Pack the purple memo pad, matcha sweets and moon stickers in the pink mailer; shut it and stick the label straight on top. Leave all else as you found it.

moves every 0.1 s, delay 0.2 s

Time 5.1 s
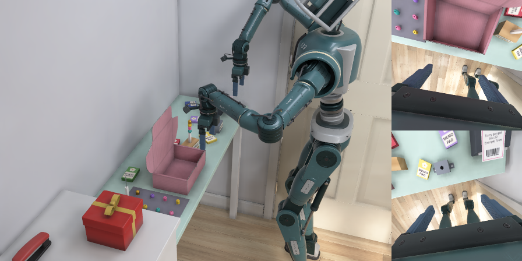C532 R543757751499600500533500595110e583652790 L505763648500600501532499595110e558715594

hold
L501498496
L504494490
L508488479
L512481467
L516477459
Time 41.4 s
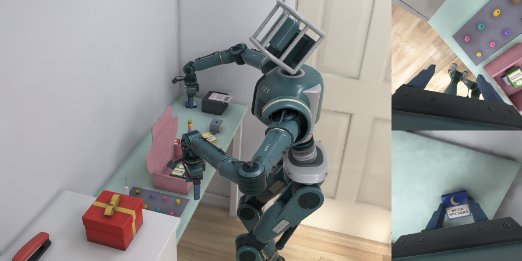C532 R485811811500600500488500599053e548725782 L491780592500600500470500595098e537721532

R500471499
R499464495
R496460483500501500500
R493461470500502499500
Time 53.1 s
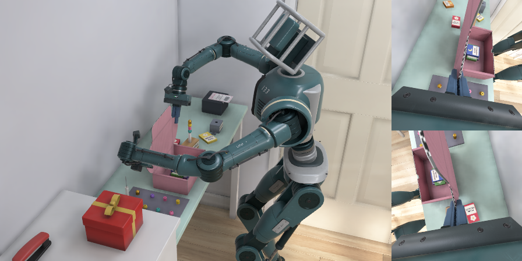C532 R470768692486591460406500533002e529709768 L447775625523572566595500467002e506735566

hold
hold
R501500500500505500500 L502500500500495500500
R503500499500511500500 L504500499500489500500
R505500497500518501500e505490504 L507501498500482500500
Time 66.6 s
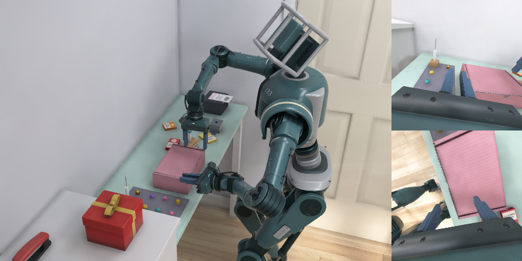C532 R494780661499598481408507540076e520710740 L480780611409515540540501592016e549737525

B478537449
B477538448
B477537448
B477536449
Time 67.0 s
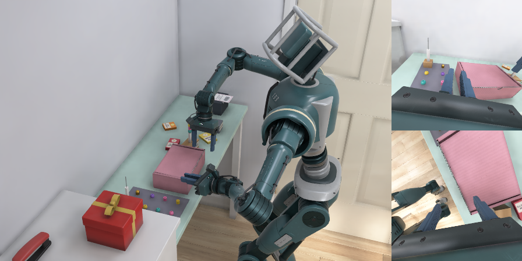C532 R502780659497598482415507552076e538710734 L482780611416515552553501585016e539737517

B479534451
B481531456
B484527463
B486522470
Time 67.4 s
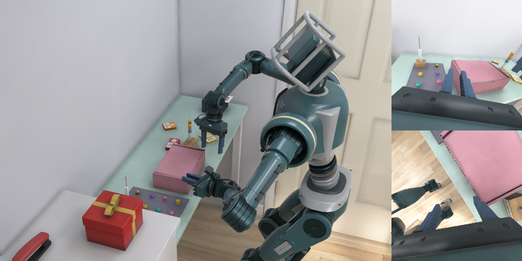C532 R511780656494598482423507564076e558710724 L483780611424515564564501576016e526737510

B490515478
B494509487
hold
hold
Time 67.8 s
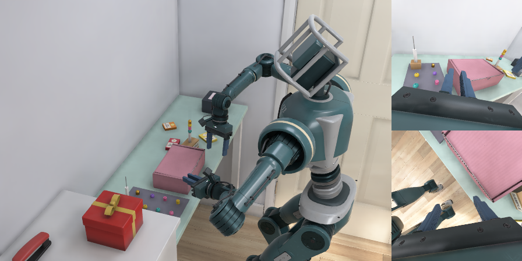C532 R515780654493598483429507570076e569710717 L484780611430515570570501571016e517737507

hold
hold
hold
R503501507500500500460 L497498497497500497500
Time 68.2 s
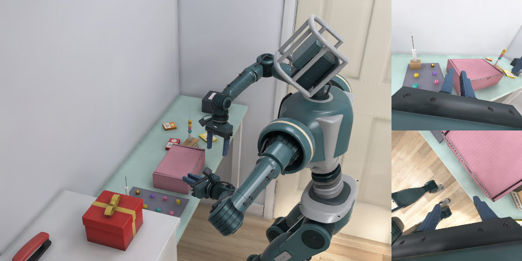C532 R515780654493598483429507570076e570710716 L484780611430515570571501571016e517737506

R506501517501499501460 L495497495494500494500
R511502532504499504460 L490497495490500491500
R514503543506499506460 L486498496488500489500
R516503550508499507464e535493524 L486499496488500488500
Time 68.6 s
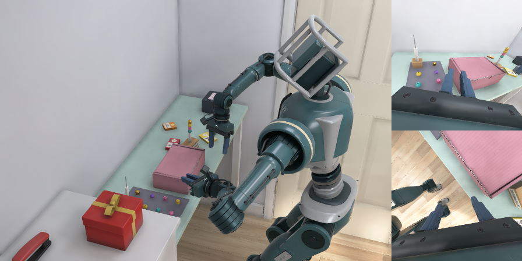C532 R517780658492598484428505570062e572710718 L483779610431523569571501571016e517734505

R517503553510498508500e540492524 L488500497488500488500
R518502554511498509500e541494521 L489502497488500488500
R518502555512498510500e546497521 L489502497489500489500
R517501555513498510500e545498517 L489501496489499489500
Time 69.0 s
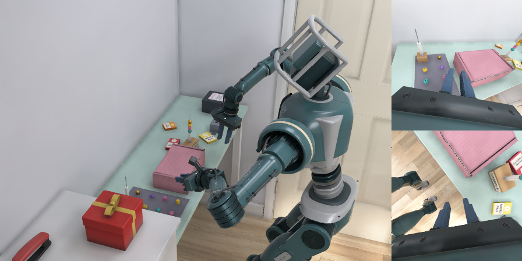C532 R524781680480598496427488568026e586708728 L477779608437546563571501570016e516727504

R517501555513498510500e545501513 L489501495489499489500
R517500556514498510500e548503511 L488501494488500488500
R517500555514499510500e547505508 L488501493489500489500
R516501555514499510500 L489499492491500491500
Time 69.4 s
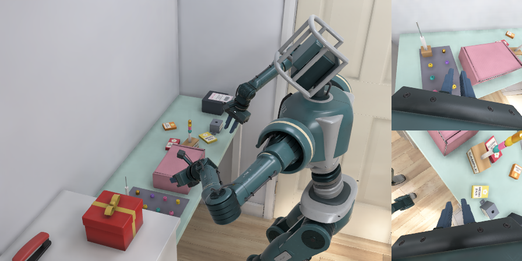C532 R531782703466593513429466561022e605707736 L472779607445564554571501571016e514725505

R515500555515499510500 L490498491494500494500
R515501556515499510500
R514501556515499509500
R513502557515499509500
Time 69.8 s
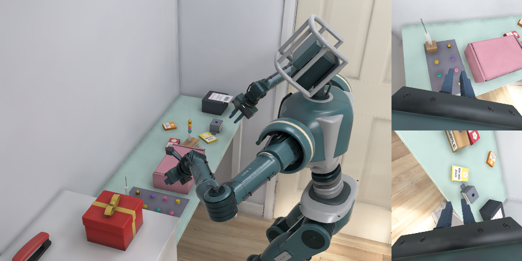C532 R537782726452583530435444551022e625710739 L468778603454576546571501570016e512724507

R512503556514500509500
R512504556514500509500
R510504556514500508500
R508506556513500508500e508504498
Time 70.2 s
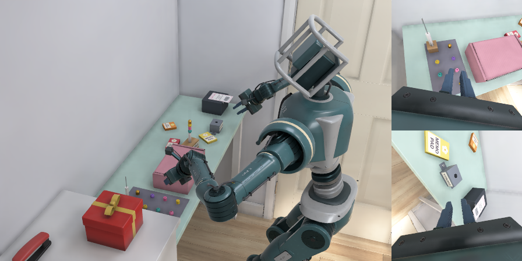C532 R542783750442568545443427537022e641715737 L468778603454576546571501570016e512724506

R506507555512500508500
R503508554510501507500
R499510549508502506500
R494509534505501505500
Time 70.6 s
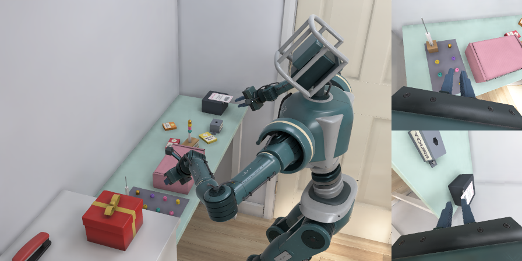C532 R546786773435552556451415522022e645718736 L468778603454576546571501570016e512724507

R491508519
R492504508
hold
R499500501
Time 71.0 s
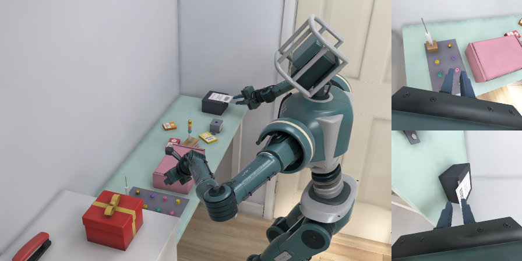C532 R543789786433545559456412518022e640721737 L468778603454576546571501570016e512724507

hold
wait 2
R497501503
R493502508
R489504513500501500500
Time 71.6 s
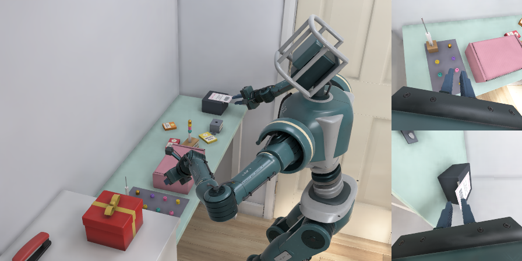C532 R543789786433545560456412518022e639722737 L468778603454576546571501570016e512724507

R486504516
R484504517
R485503515
R490499509e487498501
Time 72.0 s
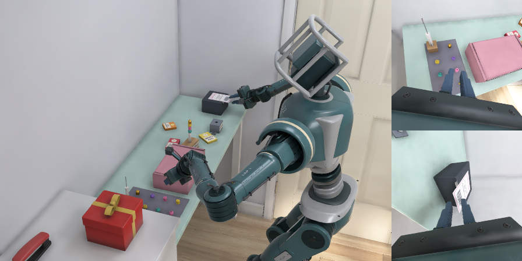C532 R538791791434545560457412518022e633723738 L468778603454576546571501570016e512724507

R495495505501500500478
R496495503
R498497501500500500500
hold
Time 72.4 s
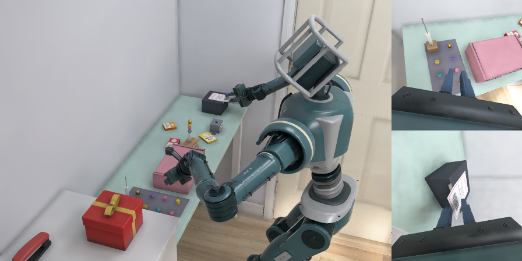C532 R534790795434545560457412518018e627723738 L468778603454576546571501570016e512724507

hold
hold
hold
R500492500 L498500505499503499484
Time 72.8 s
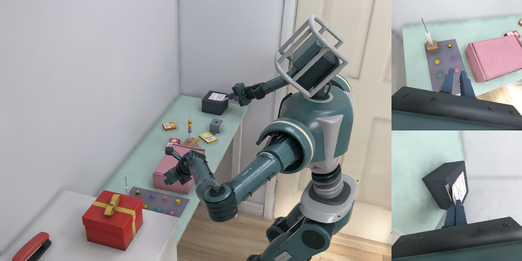C532 R533789795434545560456412518000e627723738 L468778603454576546571501570016e512724507

R500483500 L497500511497507498500
R500473500 L495498519496514498500
R500467498 L495495526495520498500
R501467488 L495494530494525498500
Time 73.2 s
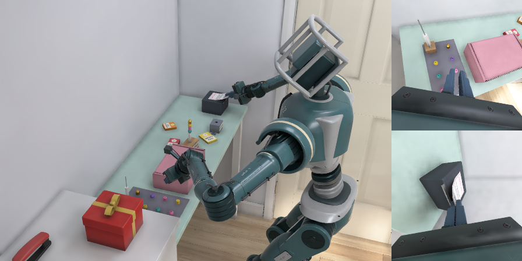C532 R533786795434544560457412518000e628721739 L467778605457577547574501567007e511725508

R501472475 L497494530494527497500
R501478460 L498494529496528497500
R500483451 L498495529498529498500
R500487446 L499498530499530498500
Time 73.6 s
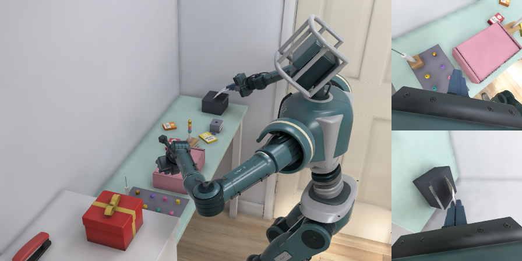C532 R534773790434544560457412518000e634714738 L465776617476582551592502539000e503728518

R500488445500499500500 L500499531500530498500
R499489444 L500500533502529499500
R499490444 L499501531503526499500
R497491443500499500500 L499501525502519500500
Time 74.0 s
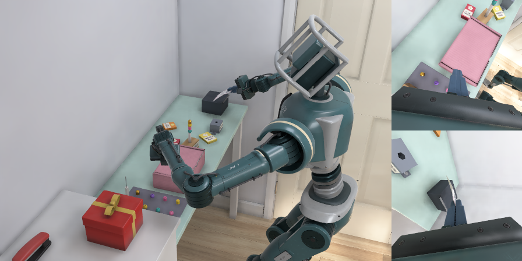C532 R534767768434545560456412517000e640713737 L465775630502584555600499497000e496731531

R496491444 L499501517501511501500e495501520
R496492444500499500500 L500500508501504501500e497498509
R495492444
R493493444500499501500e459494503
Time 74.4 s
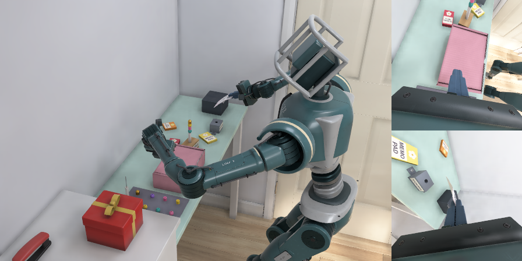C532 R534763745433545559456412517000e636712738 L464775640518582554595500469000e492734545

R492494445e450493500
R489495445500499500500
R486496445
R483497446499499500500e434500484
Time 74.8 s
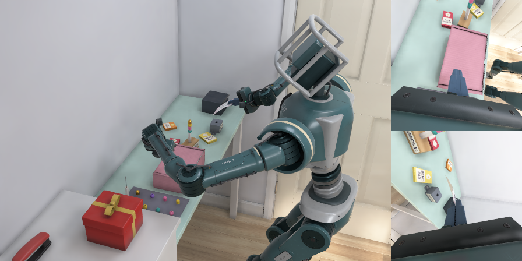C532 R532760721432544558457411516000e620710739 L464775641518582555595500469000e491733545

R479498446499498500500e432499475
R474500449e435501470
R470502452500499500500e441504467
R467503455
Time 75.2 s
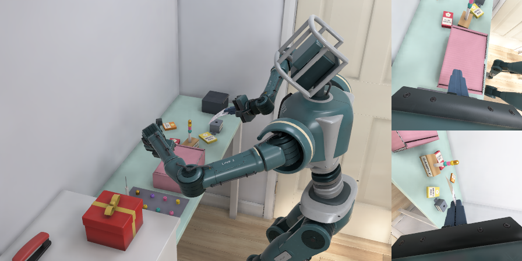C532 R525758699431545557456412516000e593710732 L464775641518582555595500469000e491734545

R464504457500499500500
R460505460
R458506462
R456506464e469506460
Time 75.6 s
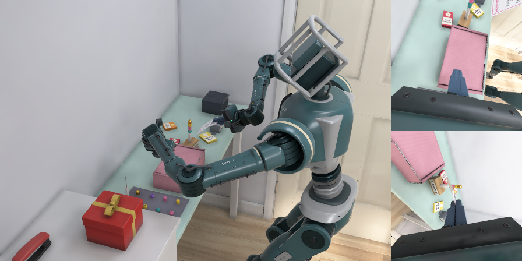C532 R511759679431545557456412516000e570713717 L464775641518582554595500469000e491734545

R456506465
R456506468
R458506471500499500500
R467505479
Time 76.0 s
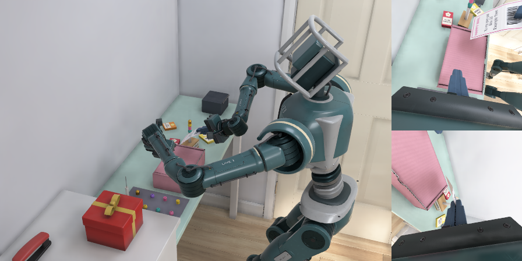C532 R494762664431545557456412516000e557717700 L464775641518582555595500469000e491734545

R478503487
R489501495
R495500498
hold
